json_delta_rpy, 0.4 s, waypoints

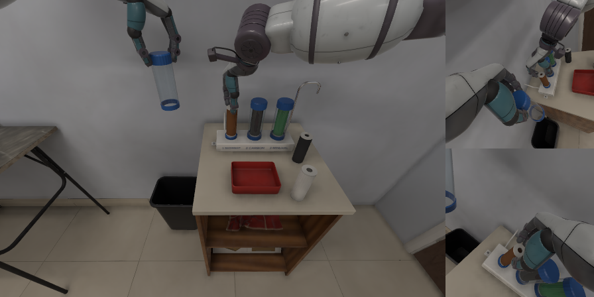R 821 -72 186, 0 0 -100, 99 11 0, 42, tips 22 26 153, 30 88 155, 6 89 155. L 787 133 350, 0 0 -100, -66 76 0, 49, tips 21 -23 153, 30 -93 154, 5 -92 154. Base. Camera 261 -5 462, 76 -5 -65, -6 -100 0

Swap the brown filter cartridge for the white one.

{"right": {"position": {"x": 0.4, "y": 0.2, "z": -27.5}, "rotation": {"roll": 0.0, "pitch": -0.1, "yaw": -0.1}, "grip": 0.15, "thumb": {"thumb_x": 0.6, "thumb_y": 11.8, "thumb_z": -2.1}, "index": {"index_x": 0.1, "index_y": -11.5, "index_z": -1.7}, "middle": {"middle_x": -0.1, "middle_y": -7.8, "middle_z": -1.1}}, "left": {"position": {"x": -0.5, "y": 0.0, "z": 0.1}, "grip": 0.29, "thumb": {"thumb_x": 2.9, "thumb_y": -32.7, "thumb_z": -8.1}, "index": {"index_x": -1.1, "index_y": 22.8, "index_z": -5.2}, "middle": {"middle_x": 1.2, "middle_y": 10.2, "middle_z": -2.7}}, "base": {"forward": 0.1, "left": 0.0, "turn_left": 0.0}}
